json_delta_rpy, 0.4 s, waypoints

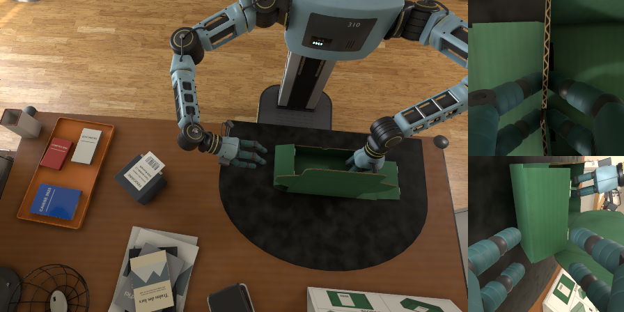R 524 -203 117, 2 90 -44, 0 44 90, 41, tips 19 -29 131, 19 29 131, -19 29 132, -19 -29 131. L 510 138 29, 28 0 -96, 0 -100 0, 0, tips 19 5 130, 19 -7 130, -19 -8 126, -19 6 127. Base. Camera 835 -219 980, -34 -6 -94, -13 99 -2

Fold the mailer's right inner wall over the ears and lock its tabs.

{"right": {"position": {"x": 22.3, "y": 64.5, "z": -39.4}, "rotation": {"roll": -0.2, "pitch": -5.7, "yaw": 3.2}, "thumb": {"thumb_x": 0.0, "thumb_y": -0.2, "thumb_z": 0.0}, "index": {"index_x": 0.0, "index_y": -0.5, "index_z": -0.3}, "middle": {"middle_x": 0.0, "middle_y": -0.3, "middle_z": -0.1}, "ring": {"ring_x": 0.0, "ring_y": -0.3, "ring_z": 0.0}}, "left": {"position": {"x": 0.1, "y": 1.4, "z": -2.2}, "rotation": {"roll": 0.0, "pitch": 1.1, "yaw": 0.0}, "thumb": {"thumb_x": -0.6, "thumb_y": -23.3, "thumb_z": -14.3}, "index": {"index_x": 0.0, "index_y": 36.8, "index_z": -29.8}, "middle": {"middle_x": 0.0, "middle_y": 13.9, "middle_z": -7.4}, "ring": {"ring_x": 0.0, "ring_y": -14.5, "ring_z": -7.9}}, "base": {"forward": 0.2, "left": 0.2, "turn_left": 0.0}}
